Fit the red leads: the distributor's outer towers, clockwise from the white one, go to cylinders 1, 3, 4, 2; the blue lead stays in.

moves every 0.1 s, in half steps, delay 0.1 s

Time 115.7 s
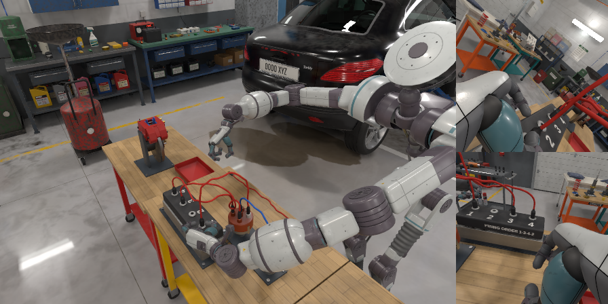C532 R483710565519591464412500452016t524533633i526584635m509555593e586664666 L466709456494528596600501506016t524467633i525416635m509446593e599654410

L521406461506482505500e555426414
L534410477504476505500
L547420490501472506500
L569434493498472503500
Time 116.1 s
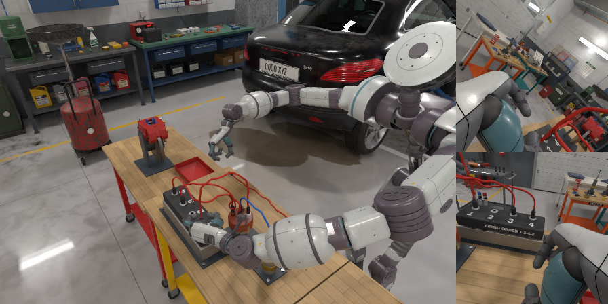C532 R483710565519591464412500452016t524533633i526584635m509555593e586664666 L471690450476524594597504524016t524467633i525416635m509446593e615640390

L591448494492474501500
L606460490485480497500
L609470490481484492500
L609476490480488490500
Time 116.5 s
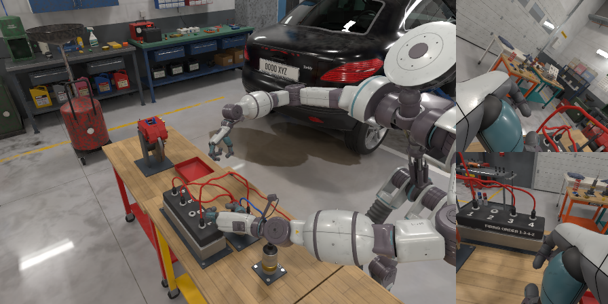C532 R483710565519591464412499452016t524533633i526584635m509555593e586664666 L492680446460534585591506540016t524467633i525416635m509446593e640640370

L609486490481492489500
L607490488479494488500
L607494486478496486500
L607494486479496485500e577412482
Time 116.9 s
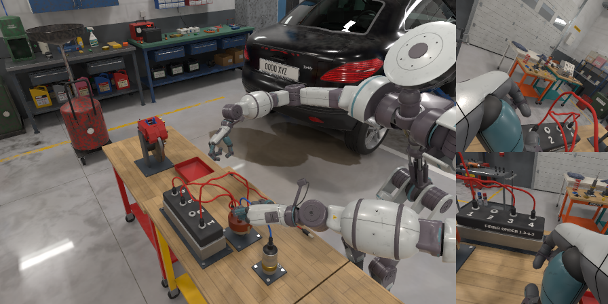C532 R483710565519591464412500452016t524533633i526584635m509555593e586664666 L515677443458550576589506546016t524467633i525416635m509446593e660631362

L607494486479496485500
L607494486477498484500
L606500483478498482500
L604498482478498482500
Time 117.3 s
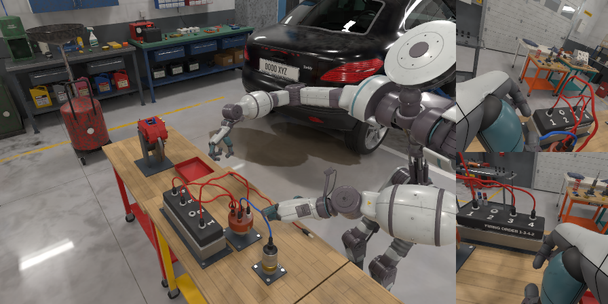C532 R483710565519591464412500452016t524533633i526584635m509555593e586664666 L538676439461565565587504548016t524467633i525416635m509446593e679618359

L604500482478498482500e582474495
L599502483480500483500e585502492
L592506482482502484500e579516493
L574508482485502487500e564514497
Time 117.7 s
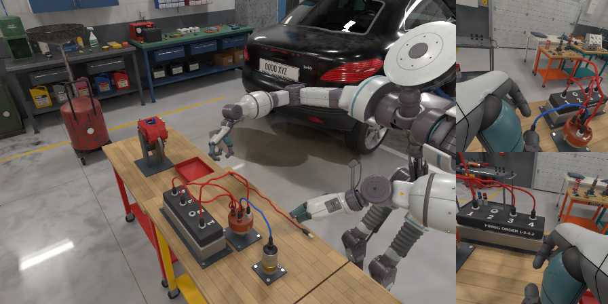C532 R483710565519591464412500452016t524533633i526584635m509555593e586665666 L558677435467576555587502550016t524467633i525416635m509446593e693616358

L554512483490502490500e550506499
L531516488e529502501
L509506494498502496500e510502500
Le497498500
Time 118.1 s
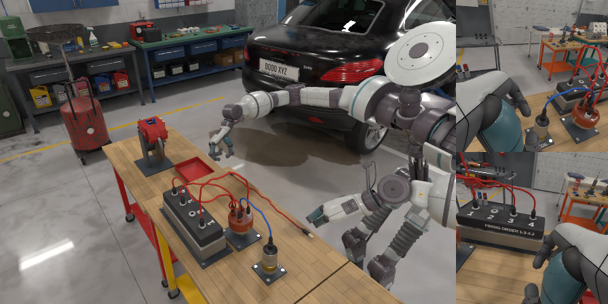C532 R483710565519591464412500452016t524533633i526584635m509555593e586664666 L568679432471581551587501549016t524467633i525416635m509446593e705619357

L498502499
hold
hold
B500499500
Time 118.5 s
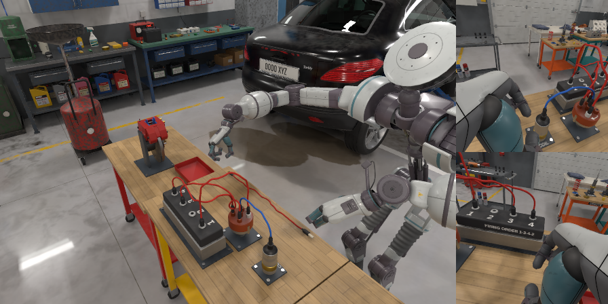C532 R483710565519591464412500452016t524533633i526584635m509555593e586665666 L568679431472582550588500548016t524467633i525416635m509446593e705619357

B500496501
B499493502
L498500503 B498490503
B498488503
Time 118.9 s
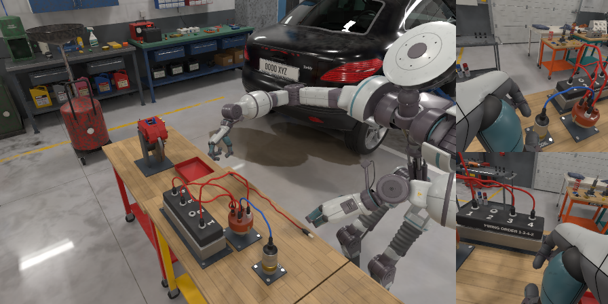C532 R482710566519591465413500451016t524533633i526584635m509555593e584665668 L568679433472582550587500549016t524467633i525416635m509446593e705619360

B498485504
B497482505
B496479505
B496476506
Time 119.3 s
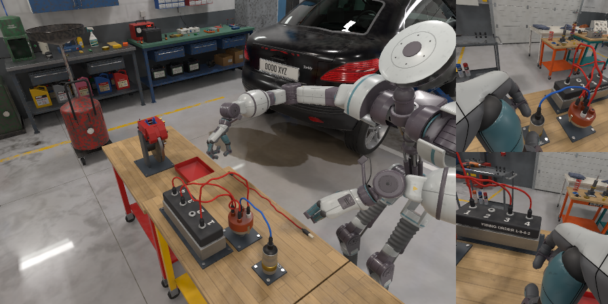C532 R480710570520591465413500450016t524533633i526584635m509555593e582665672 L567679438471582550587500550016t524467633i525416635m509446593e705619365

B496474507
B496472508
B495470508
B495467508
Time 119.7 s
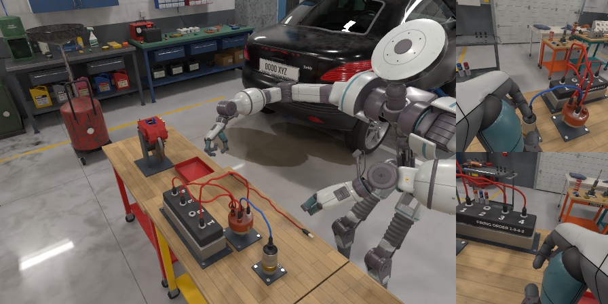C532 R476710577521591465414500449016t524533633i526584635m509555593e576665681 L566679447470582549586500552016t524467633i525416635m509446593e705619376

B495466509
B495464509
B494463510
B494462510
